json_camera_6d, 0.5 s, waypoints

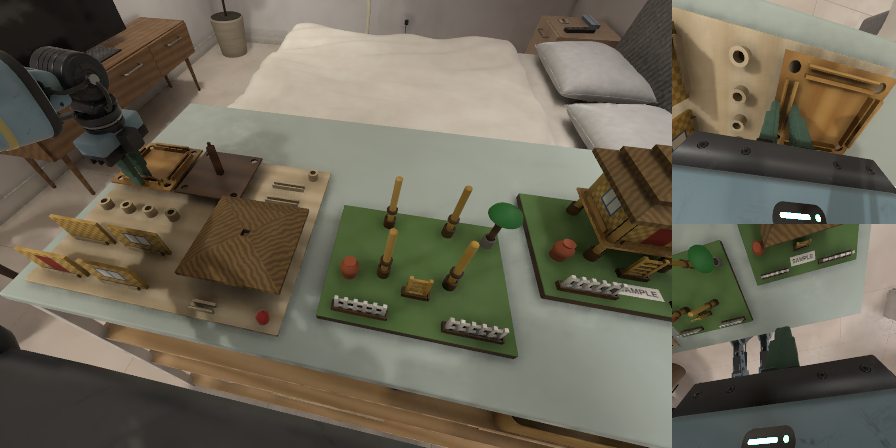R 403 -1 233, 1 63 78, 98 16 -14, 0. L -410 -101 614, -1 63 78, 20 -76 62, 14. Base. Head 11 51. Camera 460, 0 -63 -78
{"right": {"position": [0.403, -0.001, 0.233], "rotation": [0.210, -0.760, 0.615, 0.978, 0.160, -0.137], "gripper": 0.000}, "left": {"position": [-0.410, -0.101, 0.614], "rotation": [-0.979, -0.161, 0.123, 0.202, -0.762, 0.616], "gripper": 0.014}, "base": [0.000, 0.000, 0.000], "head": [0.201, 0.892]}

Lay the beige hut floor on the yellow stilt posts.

{"right": {"position": [0.403, -0.001, 0.233], "rotation": [0.210, -0.760, 0.615, 0.978, 0.160, -0.137], "gripper": 0.000}, "left": {"position": [-0.394, -0.127, 0.570], "rotation": [-0.979, -0.160, 0.123, 0.202, -0.762, 0.616], "gripper": 0.000}, "base": [0.000, 0.000, 0.000], "head": [0.200, 0.892]}
